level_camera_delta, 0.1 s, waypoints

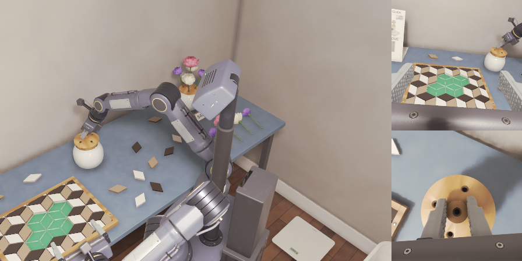R -422 1154 1379, -48 87 13, 25 -1 97, 26. L -283 960 698, -60 16 79, 79 -9 61, 110. Base. Camera 1322, 4 63 78, 100 -6 0

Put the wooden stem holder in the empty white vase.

R500512500500500500474 L500500500500500500500 B500500501
